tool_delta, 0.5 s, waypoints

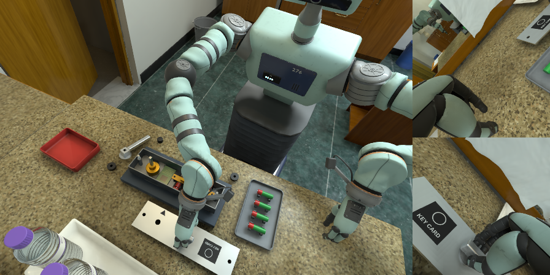R -5 612 146, 0 100 -1, -41 -1 -91, 6, tips 13 30 104, 20 49 105, 4 48 105. L 339 536 151, 0 100 0, 43 1 90, 9, tips 13 -24 105, 13 -55 105, 5 -37 63. Base. Camera 646, 6 79 61, 100 -8 0

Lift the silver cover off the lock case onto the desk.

R501500515499500500504t500498500i500503500m500503500 L500500500500500500501t500501500i500500500m500500500 B500500500
